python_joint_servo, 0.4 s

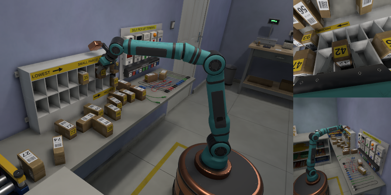R joints -7 12 79 -19 59 34, 893 47 259, 53 -20 -82, 36 93 0, 50. Base. Camera 387 1201 728, 15 -88 -46, -97 -21 9
arm.servo_j([-0.130, 0.208, 1.382, -0.324, 1.023, 0.591])
arm.gripper.move(0.050)
base.move(0.000, 0.000, 0.000)

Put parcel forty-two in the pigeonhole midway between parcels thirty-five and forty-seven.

arm.servo_j([-0.130, 0.208, 1.385, -0.328, 1.015, 0.595])
arm.gripper.move(0.060)
